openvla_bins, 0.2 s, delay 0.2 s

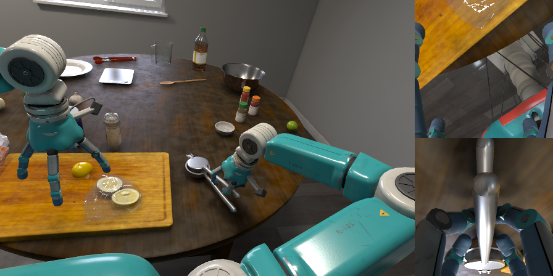R 54 139 712, -30 62 72, -94 -33 -11, 27, tips 0 -13 123, 14 0 123, 0 27 123, -27 0 123. L -277 65 473, -13 81 57, 96 -4 28, 126, tips 0 73 123, 73 0 123, 0 -73 123, -73 0 123. Camera 1487, 13 -81 -57

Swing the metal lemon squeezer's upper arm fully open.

128 126 127 128 128 128 55 128 128 128 124 128 126 128 128 128 128 128 128 128 128 128 128 128 128 255 128 128 128 128 128 128 128 128 128 128 128 128
